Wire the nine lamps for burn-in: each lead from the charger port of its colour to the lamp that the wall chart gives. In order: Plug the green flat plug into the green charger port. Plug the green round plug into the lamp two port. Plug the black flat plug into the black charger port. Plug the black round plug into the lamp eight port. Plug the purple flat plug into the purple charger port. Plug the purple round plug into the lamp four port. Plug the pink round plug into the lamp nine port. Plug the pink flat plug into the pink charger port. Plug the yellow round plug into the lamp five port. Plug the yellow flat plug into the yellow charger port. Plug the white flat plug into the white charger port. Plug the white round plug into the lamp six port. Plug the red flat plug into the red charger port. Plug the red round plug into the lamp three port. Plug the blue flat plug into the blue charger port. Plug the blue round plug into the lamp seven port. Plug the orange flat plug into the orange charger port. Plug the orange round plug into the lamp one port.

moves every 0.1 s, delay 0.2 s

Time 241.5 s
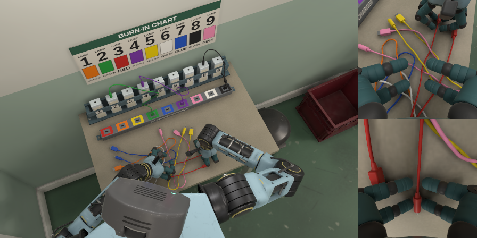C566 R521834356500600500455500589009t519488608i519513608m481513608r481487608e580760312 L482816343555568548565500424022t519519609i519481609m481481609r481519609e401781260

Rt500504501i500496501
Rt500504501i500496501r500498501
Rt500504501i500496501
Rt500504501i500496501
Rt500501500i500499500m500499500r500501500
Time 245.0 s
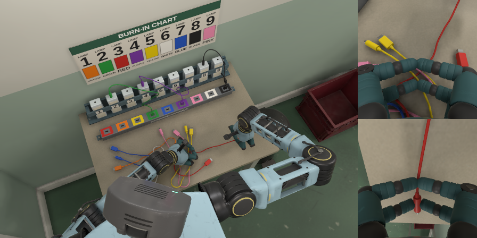C566 R558823370499600500455500589000t519494609i519507609m481511608r481489608e594731314 L506827359556568547565500424000t519505609i519493609m481494609r481506609e421778279

L500507499t500495497i500508495m500508495r500492495
Lt500494496i500509494m500509494r500491494
Li500508494r500492494
Lt500495496
hold
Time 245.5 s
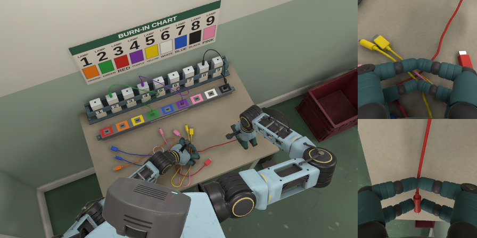C566 R559823370500600500455500589000t519494609i519507609m481511608r481489608e594731313 L507829360556568548565500424000t519505609i519494609m481494609r481505608e424777280

Lm500508494
Lr500492495
Le496497506
Le490493514
Le486488520
L499501499e486486521
L499494501e489487518
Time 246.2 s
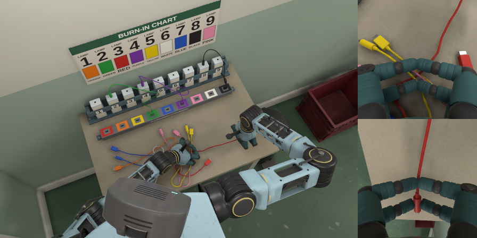C566 R559823370500600500455500589000t519494608i519507609m481511608r481489608e594731313 L507829360555568548565500424000t519505609i519494609m481494609r481505608e423776281

L499487505
L500484512
L501487517
L502494521
L503501521
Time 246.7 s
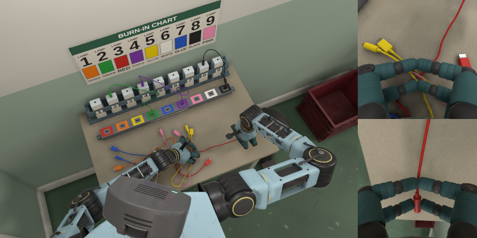C566 R559823371500600500455500589000t519494608i519507609m481511608r481489608e595731313 L507827362555568548566500424000t519505609i519494609m481494609r481505608e419771288

L502511518
L501516512
L499514506t500498499i500503498m500503498r500497498
Lt500496498i500506496m500506496r500494496
Lt500495496i500508494m500508494r500492495
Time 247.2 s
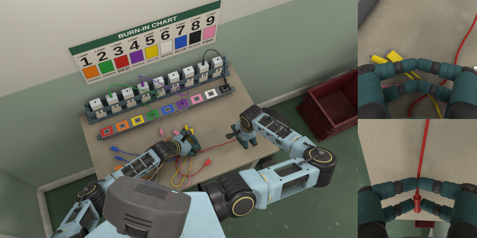C566 R559823370500600500455500589000t519495608i519507609m481511608r481489608e595731313 L508828370556568547565499424000t519505609i519494609m481494609r481505608e425767293

Lr500492495
hold
hold
Rr500507495
R500498500
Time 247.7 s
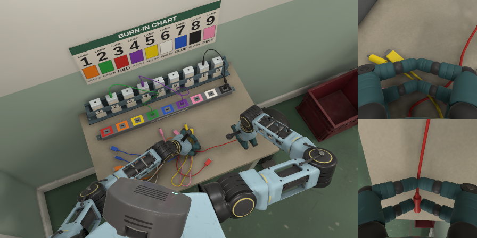C566 R559823370500600500455500589000t519495608i519507609m481511608r481489608e595731313 L509829370555568548565499424000t519504608i519494609m481495608r481505607e426767293

R499494500
R499487499500500501500
R498474498500502502500
R499459498500504505500 L498503499
R500443497500509509500
R500432496500512514500
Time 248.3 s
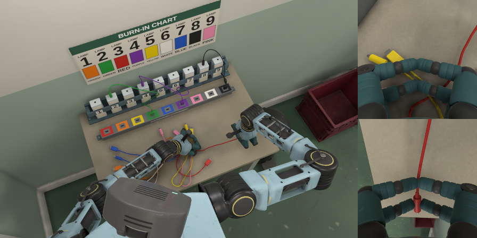C566 R559819370499600500455500590000t519495608i519507609m481511608r481489608e595732311 L509829370555568547566499424000t519504608i519494609m481495608r481505607e426767293

R500426494500515517500e500519465
R500423493500517520500
R500422493500518522500
R501422492500519523500
R501422492501520524500
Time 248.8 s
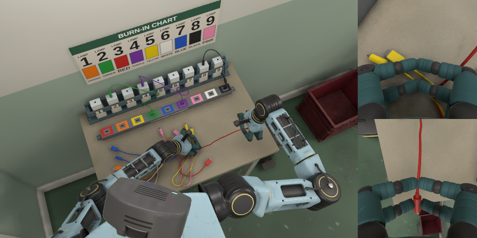C566 R559793369480598503472492596000t519494609i519507609m481511608r481489608e596740296 L509829370555568547565499424000t519504608i519494609m481495608r481505607e426767293

R502422492501520525500e494513492
R504422492501521526500e495510496
R505423491501521527500e498504496
R507423491501522528500e501499495
R507423492502522528500e501498496
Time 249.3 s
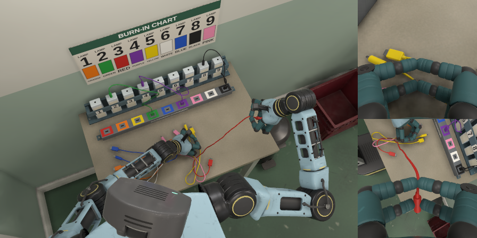C566 R559761366452586515504485599000t519494609i519507609m481511608r481489608e593747290 L509829370555568547566499424000t519504608i519494609m481495608r481505607e427767293

R508423493503522527500
R507424493503521526500t500505496
R507427493504520525500i500492494m500492496
R506430494505519523500
R504437495505517520500e502495507
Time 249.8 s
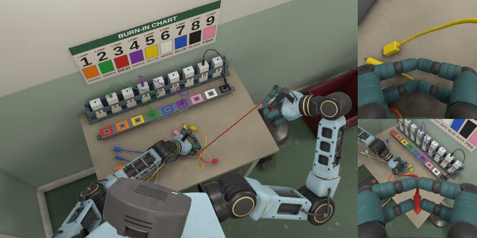C566 R562730364432564536539490592000t519494609i519507609m481511608r481489608e593747289 L509829370555569547566499425000t519504608i519494609m481495608r481505607e427767293

R502445496504514516500r500508495e503493508
R501454497504510512500e504491506
R501462498503508509500
R501472498503505506500
R500481498502504504500
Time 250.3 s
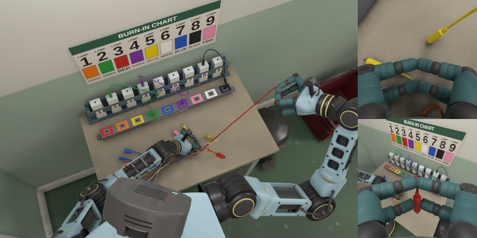C566 R564705363429543555560498580000t519494609i519506609m481510608r481489608e594745293 L509829370555569547566499425000t519504608i519494609m481495608r481505607e427767293

R500488498t500506495
hold
hold
hold
hold
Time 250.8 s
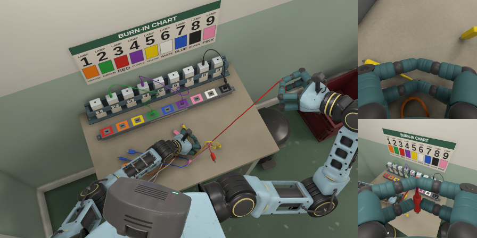C566 R564697363430538560565500576000t519494609i519506609m481510608r481489608e595743294 L509829371555569547566499425000t519504608i519494609m481495608r481505607e427767293

hold
hold
Rt500506496
hold
hold
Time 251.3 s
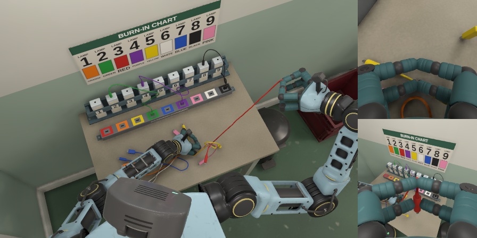C566 R564697363429538560565500576000t519494609i519506609m481510609r481489608e595743294 L509829371555569547566499425000t519504608i519494609m481495608r481505607e427767293

hold
hold
hold
hold
hold
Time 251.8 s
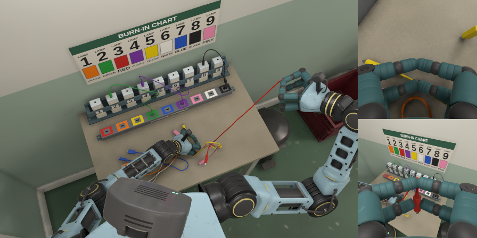C566 R564697363429538560565500576000t519494609i519506609m481510609r481489608e595743294 L509829371555568547566499425000t519504608i519494609m481495608r481505607e427767293

hold
hold
hold
hold
hold
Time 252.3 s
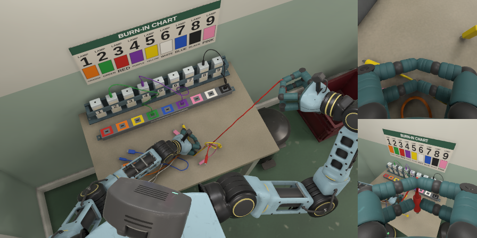C566 R564697363429538560565500576000t519494609i519506609m481510609r481489608e595743294 L509829371555568547566499424000t519504608i519494609m481495608r481505607e427767293

hold
hold
hold
hold
hold
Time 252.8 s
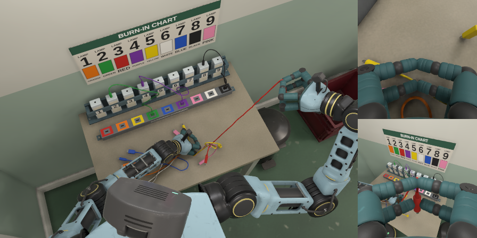C566 R564697363429538560565500576000t519494609i519506609m481511609r481489608e595743294 L509829371555568547566499424000t519504608i519494609m481495608r481505607e427767293

hold
hold
hold
hold
hold
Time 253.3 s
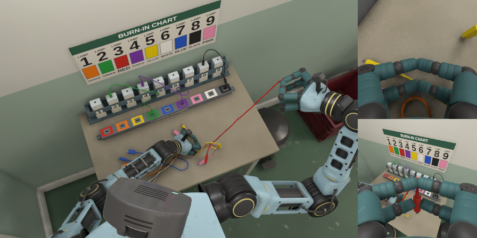C566 R564697363429538560565500576000t519494609i519506609m481511609r481489608e595743294 L509829371555568547566499424000t519504608i519494609m481495608r481505607e427767293

hold
hold
hold
hold
hold
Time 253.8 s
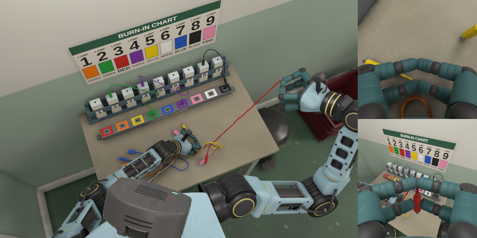C566 R564697363429538560565500576000t519494609i519506609m481511609r481489608e595743294 L509829371555568547566499424000t519504608i519494609m481495608r481505607e426767293

hold
R500497500
R501495500
R501493500
R501492500
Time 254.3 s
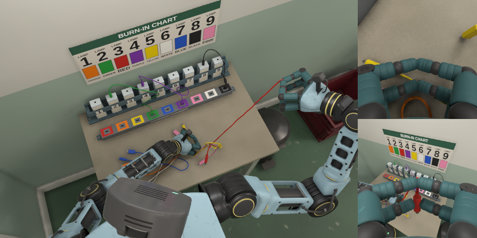C566 R564697363429538560565500576000t519494609i519506609m481511609r481489608e595743294 L509829371555568547566499424000t519504608i519494609m481495608r481505607e426767293

R501492501
R502492501m500492495
R502492501
R502491500
R502491500
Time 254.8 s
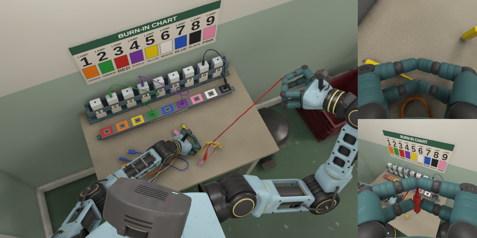C566 R565694363429538560565500576000t519494609i519506609m481511609r481489608e596741296 L509829371555568547566499425000t519504608i519494609m481495608r481505607e427767293

R502491500
R502491500
R502491500500500501500
R502492500
R502492500
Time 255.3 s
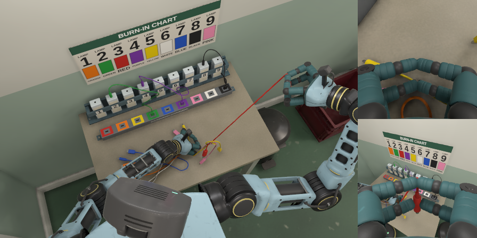C566 R566691364429538560564500576000t519494609i519506609m481510609r481489608e596738298 L509829371555569547566499425000t519504608i519494609m481495608r481505607e427767293

R499499499 L499499499500500500500
R499501498
hold
hold
hold
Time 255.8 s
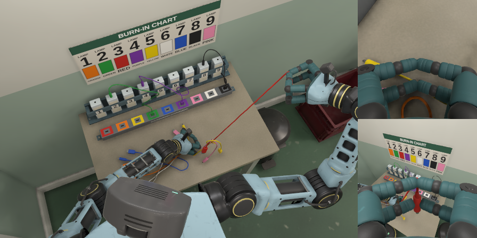C566 R566690364429537560565500576000t519494609i519506609m481510609r481489608e597737299 L509829371555569547566498425000t519504608i519494609m481495608r481505608e427767294

hold
hold
hold
hold
hold
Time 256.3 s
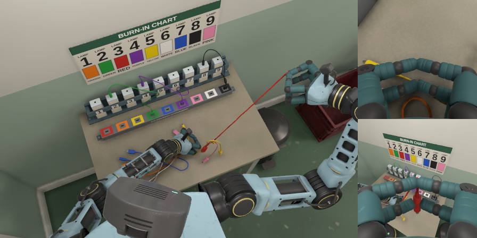C566 R566690364429537560565500576000t519494609i519506609m481510609r481489608e596738299 L509829371555569547566498425000t519504608i519494609m481494608r481505608e426767293

hold
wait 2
R500498498
R500496499
R501494499
R501492499
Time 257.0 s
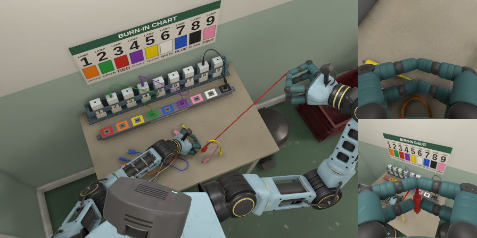C566 R566690364429537560565500576000t519494609i519506609m481510609r481489608e596738299 L509829371555569547566498425000t519504608i519494609m481494608r481505608e426767293

R502492499
R502491499
R502491499
R502491499
R502492500
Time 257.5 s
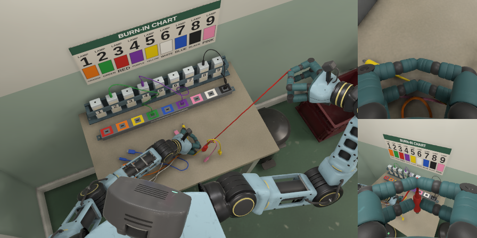C566 R567688365429538560564500576000t519494609i519506609m481510609r481489608e597736300 L509829371555569547566498425000t519504608i519494609m481494608r481505608e427767293

R502492500
R502492499
R502492499
R502492499
R502491499
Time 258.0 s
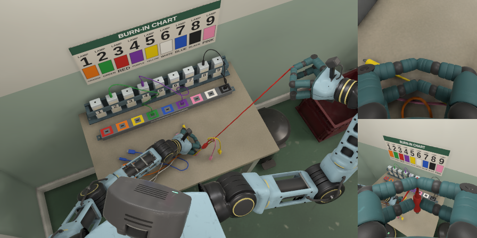C566 R568685365429538560564500576000t519494609i519506609m481510609r481489608e597733302 L509829371555569547566498425000t519504608i519494609m481494608r481505608e426767293

R502491499
R502491499
R502492499
R502492499
R502492500
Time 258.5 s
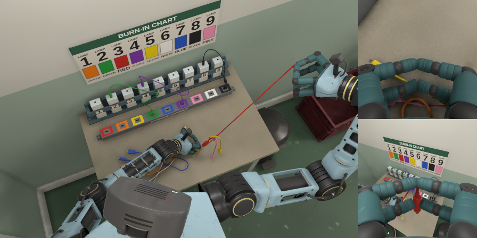C566 R569682366429538560564500576000t519494609i519506609m481510609r481489608e597731304 L509829371555569547566498425000t519504608i519494609m481494608r481505608e427767293

R502492500
R502491500
R502491499
R502491499
R502492499
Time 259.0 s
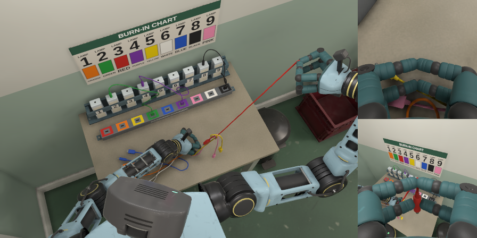C566 R570679366429538560564500577000t519494609i519506609m481510609r481489608e597728305 L509829371555569547566498425000t519504608i519494609m481494608r481505608e426767293

R502492499
R502492499
R503491499
R502491499
R502491499
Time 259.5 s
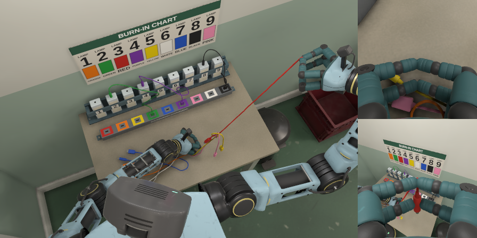C566 R571676367429538560564500576000t519494609i519506609m481510609r481489608e597726307 L509829371555569547566498425000t519504608i519494609m481494608r481505608e426767293

R502492499
R502491499
R502491499
R502491499
R503491499 L499501498
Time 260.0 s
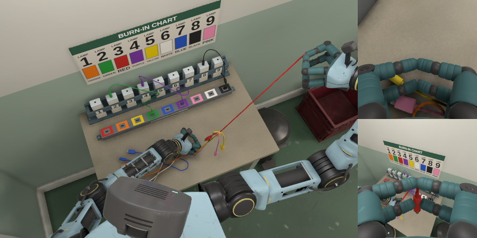C566 R572674367429538560564500577000t519494609i519506609m481510609r481489608e597723309 L509829371555569547566498425000t519504608i519494609m481495608r481505608e426767293

R503491499
R503491499
R502491499
R501493499
R500497499i500492494
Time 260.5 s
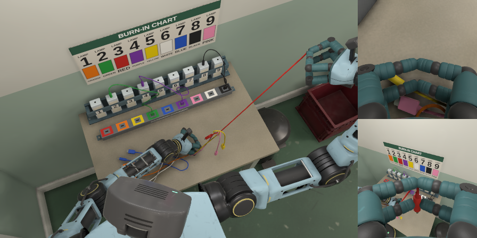C566 R574671368429538560564500576000t519495609i519507609m481510609r481489608e597720311 L509829371555569547566498425000t519504608i519494609m481495608r481505608e427767293

Rt500506496r500504499
hold
R499500499
Ri500491494
hold
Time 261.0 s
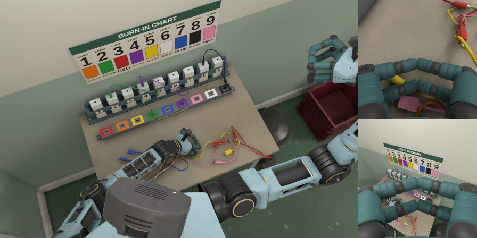C566 R574669368429537560564500576000t519495609i519506609m481506606r481494606e597719312 L508829371555569547566499425000t519504608i519494609m481495608r481505608e426767293

Rt500503498i500495497m500500501r500499500
Rt500501499i500498498m500502501r500497501
Ri500498498m500502501
Rt500501499i500498498r500499501
Rt500501499i500498498
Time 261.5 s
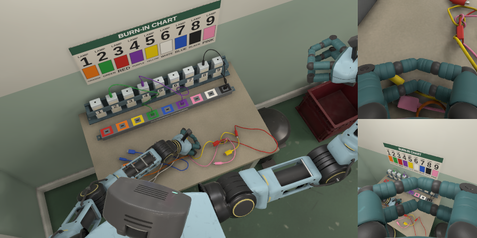C566 R574669368429537560564500576000t519495609i519506609m481507607r481493607e597719311 L508829371555569547566499425000t519504608i519494609m481495608r481505608e426767293

hold
hold
Rt500501499
Ri500498499
hold
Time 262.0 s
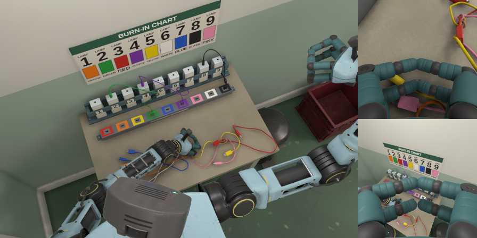C566 R574669368429537560564500576000t519494609i519507609m481508608r481491608e597719311 L508829371555569547566499425000t519504608i519494609m481495608r481505608e426767293

hold
Rt500501499i500499498
hold
hold
R499506496502499497500t500500499i500499499
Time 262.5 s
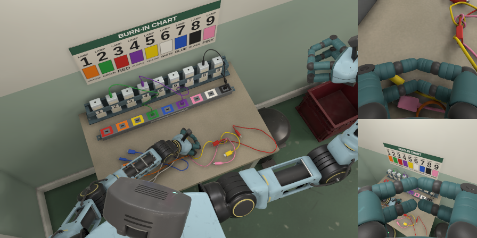C566 R574669368429537560564500576000t519494609i519507609m481508608r481491608e597719311 L508829371555569547566499425000t519504608i519494609m481495608r481505608e426767293

R498515492503498494500t500496500i500503500m500503501r500497501
R496533487504497491500t500489501i500510501m500508501r500493501
R494550483504497489500t500486501i500513501m500510502r500490502e502539473
R493565481504496488500m500508501r500492501e500548463
R492573480503496488500
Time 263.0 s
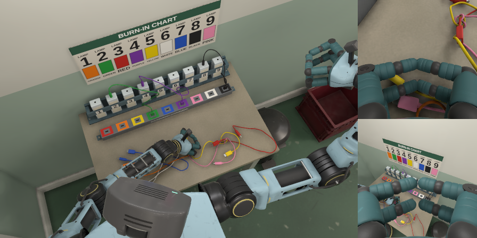C566 R574674366430539560563495577005t519490609i519510608m481511608r481489608e597723309 L508829371555569547566499425000t519504608i519494609m481495608r481505608e426767293

R491577481501495488500i500502500
R490580483500494489500m500501500e484550459
R489581487499493489500t500501500e482542453
R489581489498493489500i500499500e480536453
R488581491496493488500e478531458
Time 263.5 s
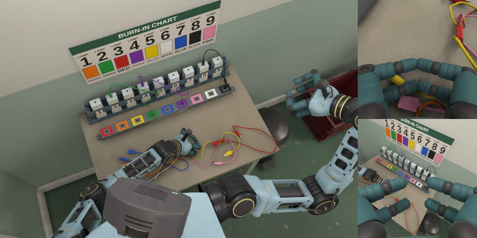C566 R571703360434548559557481580025t519479609i519520609m481519609r481481609e595744294 L508829371555569547566499425000t519504608i519494609m481495608r481505608e426767293

R488581493495493488500t500501500e477527464
R487581497494493488500i500499500e478522470
R486581500493492488500e481516474
R486580502492491487500
R485579505491491486500
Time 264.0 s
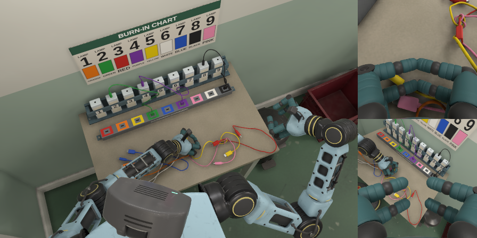C566 R566737357438560550546477585023t519481609i519520609m481519609r481481609e585758277 L508829370555569547566499425000t519504608i519494609m481495608r481505608e426767293

R485579507491490485500
R484578510490490483500
R484577512489489482500e506498512
R484576515489488480500
R484575516489487478500
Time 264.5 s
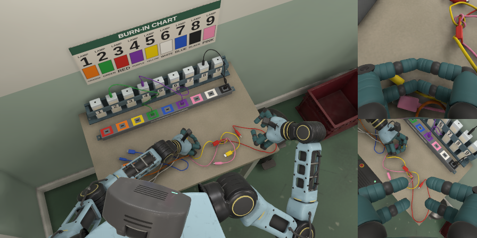C566 R560770359445576534530480593022t519481609i519519609m481519609r481481609e582760271 L508829370555569547566499425000t519504608i519494609m481495608r481505608e427767293

R484573517489487476500
R484570517490486474500
R485565517491485473500
R488555514493486473500
R491544511495487475500
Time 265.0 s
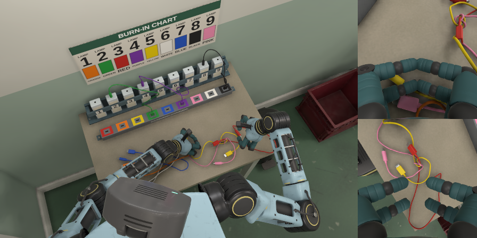C566 R554802365466593512507490599022t519481609i519519609m481519609r481481609e587757284 L509829371555569547566499425000t519504608i519494609m481495608r481505608e427767293

R495529507497490479500
R498518505499492485500
R500508502500496491500
hold
hold
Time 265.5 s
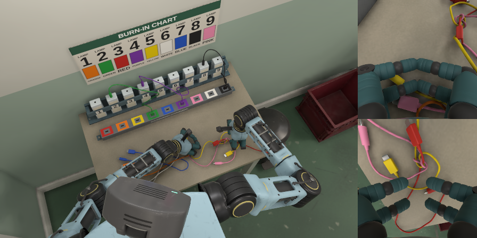C566 R550820370496600500488500599022t519481609i519519609m481519609r481481609e588753303 L508829371555569547566499425000t519504608i519494609m481495608r481505608e426767293

hold
hold
hold
hold
hold
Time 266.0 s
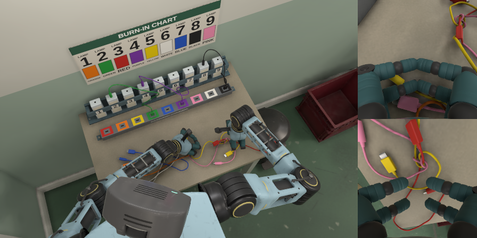C566 R550821370500600500486500599022t519481609i519519609m481519609r481481609e588753304 L508829371555569547566499425000t519504608i519494609m481495608r481505608e426767293

R499495498502504502500 L498492498500498498500
R497491498504509506500 L493483497501495496500t500500498i500503496m500503497r500497497
R492484497509518512500 L480474493503491494500t500508500i500494499m500494500r500507500
R487479497515527517500 L464470488506488491500t500513501i500488501m500487501r500513501
R480477497521534521500 L447469483509485490500t500512501i500488502r500512501
